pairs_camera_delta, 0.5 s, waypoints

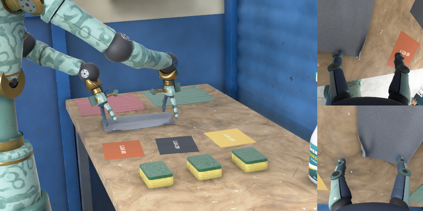R 38 24 1786, 5 96 28, -44 -23 87, 83, tips 0 -49 97, 0 49 97. L -155 52 1710, 40 92 -1, 38 -18 -91, 83, tips 0 49 97, 0 -50 96. Camera 1417, -4 -96 -28

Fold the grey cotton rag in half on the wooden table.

R: position x=-15 y=-67 z=+7 thumb thumb_x=+0 thumb_y=-1 thumb_z=+0 index index_x=+0 index_y=+1 index_z=+0 | L: position x=-15 y=-67 z=+7 thumb thumb_x=+0 thumb_y=+1 thumb_z=+0 index index_x=+0 index_y=+0 index_z=+1
